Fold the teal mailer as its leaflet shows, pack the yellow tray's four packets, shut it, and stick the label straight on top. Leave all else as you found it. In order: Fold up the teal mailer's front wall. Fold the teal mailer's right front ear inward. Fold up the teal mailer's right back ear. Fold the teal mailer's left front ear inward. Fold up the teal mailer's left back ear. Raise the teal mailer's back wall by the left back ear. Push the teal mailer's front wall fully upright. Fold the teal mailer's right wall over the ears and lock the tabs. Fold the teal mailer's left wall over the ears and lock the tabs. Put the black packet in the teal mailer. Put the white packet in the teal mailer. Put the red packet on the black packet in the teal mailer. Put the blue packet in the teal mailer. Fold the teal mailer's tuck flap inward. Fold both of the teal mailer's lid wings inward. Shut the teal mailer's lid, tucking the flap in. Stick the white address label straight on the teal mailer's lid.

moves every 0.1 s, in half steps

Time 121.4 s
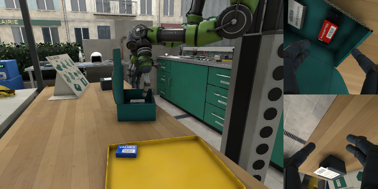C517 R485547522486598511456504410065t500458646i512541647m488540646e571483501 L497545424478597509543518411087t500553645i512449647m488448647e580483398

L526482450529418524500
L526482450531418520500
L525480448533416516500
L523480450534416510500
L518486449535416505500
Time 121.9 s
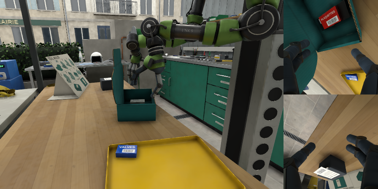C517 R485547522486598511456504410065t500458646i512541647m488540646e571483501 L501541414458590510579542455087t500553645i512449647m488448647e593484391

L507496447533416499500
L498506445531416493500
L490510446529416489500
L487512446530416487500
L487512446529414485500
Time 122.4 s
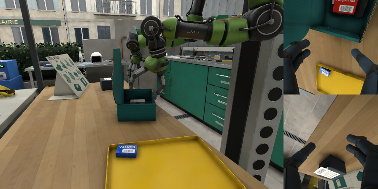C517 R485547522486598512456504410065t500458646i512541647m488540646e571483501 L501542403458590505590541517087t500553645i512449647m488448647e595484391

L488514445529414485500
L488514445529414485500
L488512445527414486500
L487512446527414486500
L488512445525414487500
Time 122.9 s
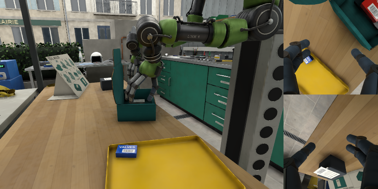C517 R485547522486598512456504410065t500458646i512541647m488540646e571483501 L498545391466594500564523573087t500553645i512449647m488448647e591484390

L488514445524414488500
L487514446522412490500
L487514446521412488500
L487512446521412488500
L488512445519412489500
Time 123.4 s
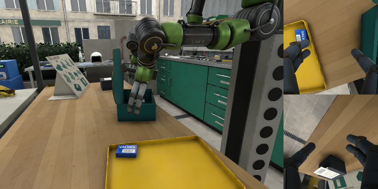C517 R485547522486598512456504410065t500458646i512541647m488540646e571483501 L495548380476597497510505599087t500553645i512449647m488448647e589484389

L488512445518412490500
L487514446516412491500
L487514446515410490500
L488514448513410491500
L488512448513410491500
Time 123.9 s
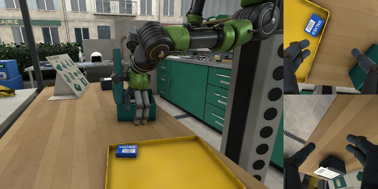C517 R485547522486598512456504410065t500458646i512541647m488540646e571483501 L492551369486599497449496586087t500553645i512449647m488448647e588484387

L487512446510410490500
L487512446510410490500
L487514446509410489500
L487512446508410490500
L487512446508410490500
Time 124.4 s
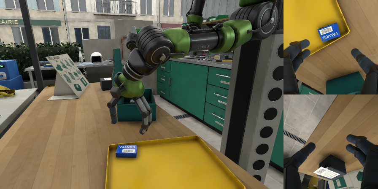C517 R485547522486598512456504410065t500458646i512541647m488540646e571483501 L489554358496600498408497538087t500553645i512449647m488448647e586484386

L489510456504426492500
L493504473502452496500
hold
hold
hold
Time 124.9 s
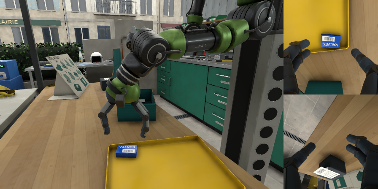C517 R485547522486598512456504410065t500458646i512541647m488540646e571483501 L488556352500600500400500505087t500553645i512449647m488448647e583483385

hold
L502540503t500495500i500504500m500504500
L502576506t500494500i500505500
L503596508t500494500m500504500
L502584506500500500500t500494500i500505500m500505500
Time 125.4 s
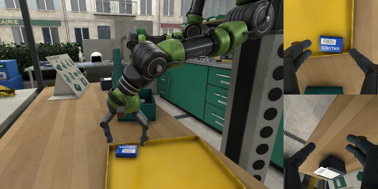C517 R485547522486598512456504410065t500458646i512541647m488540646e571483501 L488565353500600500400500506078t500548645i512453647m488452647e581483384

L502556503t500494500i500505500
Lt500494500i500505500m500505500
Lt500495500i500505500m500505500
Lt500495500i500505500m500505500
Lt500495500i500505500m500505500
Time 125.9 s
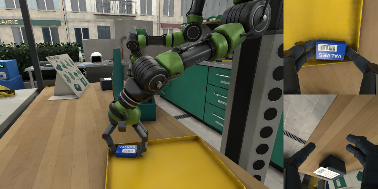C517 R485547522486598512456504410065t500458646i512541647m488540646e571483501 L488572353500600500400500505063t500540645i512460647m488459647e579482383

Lt500495500i500505500m500505500
Lt500495500i500505500m500505500
Lt500501500i500500499m500505500
Lt500497500i500502500m500502500
Lt500492499i500506499m500504499
Lt500487498i500509499m500507499
Lm500508499
Li500510499m500510499
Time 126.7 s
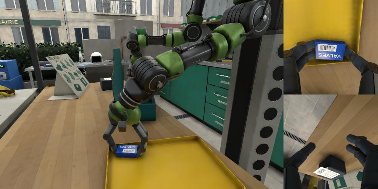C517 R485547522486598512456504410065t500458646i512541647m488540646e571483501 L488572353500600500400500505054t500535645i512463647m488463647e579482383

Lt500489498
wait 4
L503462505500506500500
L505430511498516501500
L506418520498536504500
L511432529495554506500
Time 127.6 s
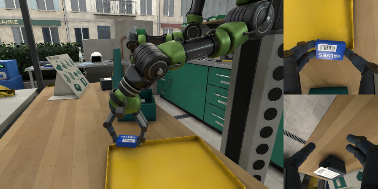C517 R485547522486598512456504410065t500458646i512541647m488540646e571483501 L488563355499600499401499517054t500535645i512463647m488463647e582483385

L513454540494572509500
L514470544494584509500
L513478547492590510500
L513482547492592510500
L514482549490594510500
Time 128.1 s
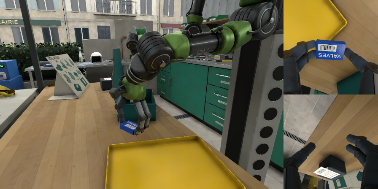C517 R485547522486598512456504410065t500458646i512541647m488540646e571483501 L491557364491600496428496569054t500535645i512463647m488463647e586484387

L517482549490594510500
L517482549488594508500
L517482549487592509500
L514482549487592509500
L516482547484592509500
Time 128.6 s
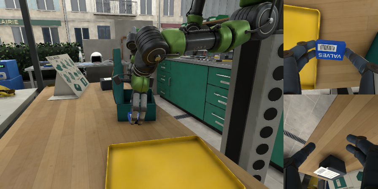C517 R485547522486598512456504410065t500458646i512541647m488540646e571483501 L494554374482598496486502599054t500535645i512463647m488463647e587484387

L514482549484592509500
L516482547481590508500
L516484547481590508500
L516482547480590509500
L514482549478590510500
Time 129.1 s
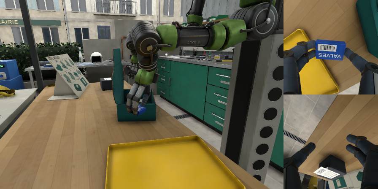C517 R485547522486598512456504410065t500458646i512541647m488540646e571483501 L496550383472596497548516586054t500535645i512463647m488463647e587484388

L516482547477590509500
L516482547475590510500
L516482547475590510500
L517482549474588511500
L516482547474588511500
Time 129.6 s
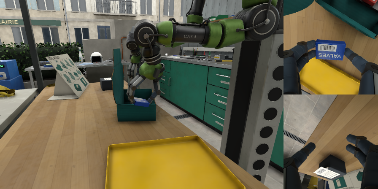C517 R485547522486598512456504410065t500458646i512541647m488540646e571483501 L499547393464593500587533537054t500535645i512463647m488463647e589484390

L514484549471588511500
L511484548472588509500
L508490550471588508500
L503496549471588503500
L497500551470588499500
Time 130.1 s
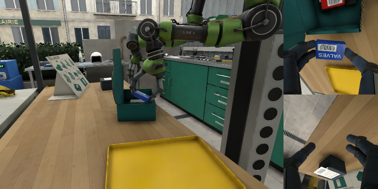C517 R485547522486598512456504410065t500458646i512541647m488540646e571483501 L500545403461592505588539472054t500535645i512463647m488463647e592484391

L494502551471588496500
L492502552469588494500
L492502552471588493500
L494500551471588493500
L494502551473590492500
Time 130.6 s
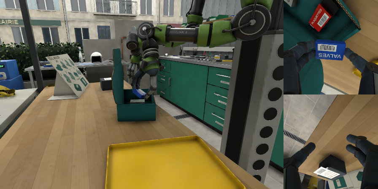C517 R485547522486598512456504410065t500458646i512541647m488540646e571483501 L498545414469595508554524419054t500535645i512463647m488463647e588484393

L494502551474590494500
L492502552475590493500
L494502551477590494500
L494502551478590493500
L494502551479592495500
